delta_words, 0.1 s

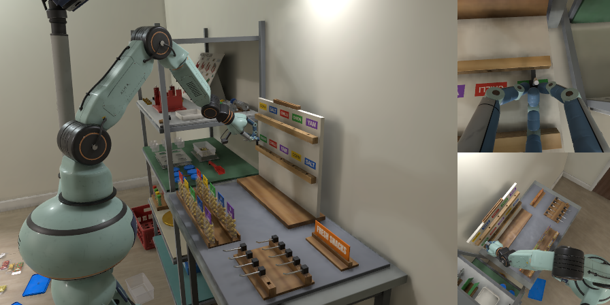R 102 402 1428, 72 60 34, -4 -46 89, 11, tips 0 -16 146, 13 8 147, 8 -5 130. Base. Camera 636, -1 31 95, 100 4 0

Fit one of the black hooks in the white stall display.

R right 0 tipaway 0 close 11t500505498i494492496m500500500
